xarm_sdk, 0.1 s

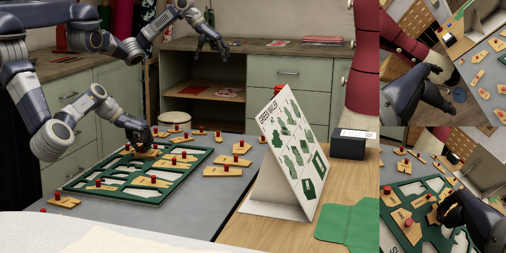R 356 81 48, 12 13 -98, 91 39 16, 7, tips 15 34 125, 24 55 126, 6 57 126, -10 40 63, -21 39 57. L 458 502 289, 0 0 -100, -100 0 0, 96, tips 15 12 123, 23 -106 124, 6 -106 125, -10 -40 66, -21 -39 60. Base. Camera 1099 -1389 612, -35 89 -29, 93 36 -1
right.set_servo_cartesian([356.2, 80.8, 48.0, 170.9, -4.2, 113.8])
right.set_gripper_position(62)
right.move_thumb(15.5, 34.3, 124.9)
right.move_index(23.9, 55.2, 126.2)
right.move_middle(6.0, 57.4, 125.7)
right.move_ring(-9.5, 40.1, 62.9)
right.move_little(-21.3, 39.3, 56.7)
left.set_servo_cartesian([458.2, 501.9, 288.7, 179.9, -0.1, -90.0])
left.set_gripper_position(850)
left.move_thumb(15.1, 12.3, 123.0)
left.move_index(23.3, -105.5, 124.3)
left.move_middle(5.9, -106.1, 125.3)
left.move_ring(-9.7, -40.2, 66.3)
left.move_little(-21.4, -39.1, 59.8)
base.move(0.0, 0.0, 0.0)

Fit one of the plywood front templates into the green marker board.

right.set_servo_cartesian([354.1, 79.8, 44.5, 170.6, -4.3, 113.7])
right.set_gripper_position(0)
right.move_thumb(16.7, 38.0, 123.9)
right.move_index(23.4, 53.1, 125.5)
right.move_middle(6.0, 56.6, 125.0)
right.move_ring(-9.6, 40.2, 63.4)
right.move_little(-21.2, 39.3, 56.6)
left.set_servo_cartesian([458.3, 502.1, 288.5, 179.9, -0.1, -90.0])
left.move_thumb(15.0, 12.0, 123.1)
left.move_index(23.1, -105.6, 124.3)
left.move_middle(6.0, -106.2, 125.3)
left.move_ring(-9.8, -40.5, 66.4)
left.move_little(-21.3, -39.5, 60.7)
